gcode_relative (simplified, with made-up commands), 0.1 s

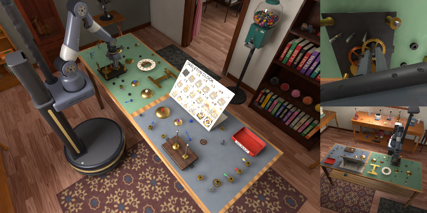R 428 90 82, -1 0 -100, 27 -96 0, 11. Base. Camera -62 -1179 1099, 38 52 -77, 80 -60 -1

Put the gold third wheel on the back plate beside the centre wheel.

G91 G1 X-0.8 Y-0.1 Z-0.3 A0.0 B0.0 C0.0 S21.1
